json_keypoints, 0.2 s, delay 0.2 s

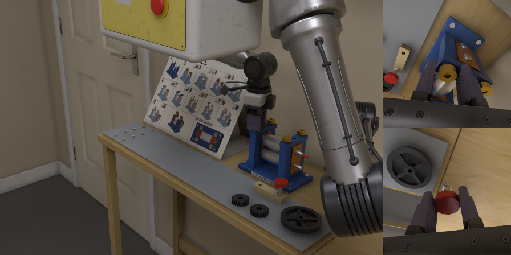R 273 -261 138, 0 1 -100, 50 -87 0, 34. L 371 84 158, -1 0 -100, 94 35 -1, 33. Base. Camera -568 -680 668, 61 68 -40, 75 -67 1
{"right": {"points": [272.4, -261.5, 258.1, 259.3, -237.3, 138.2, 286.2, -284.4, 138.0]}, "left": {"points": [372.1, 83.9, 278.5, 396.1, 92.7, 158.3, 346.4, 74.4, 158.7]}, "base": [0.0, 0.0, 0.000]}

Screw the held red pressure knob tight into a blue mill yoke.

{"right": {"points": [272.7, -261.9, 258.6, 268.2, -252.6, 138.6, 278.1, -270.0, 138.6]}, "left": {"points": [372.2, 83.0, 278.4, 380.8, 107.8, 158.3, 362.4, 58.1, 158.4]}}
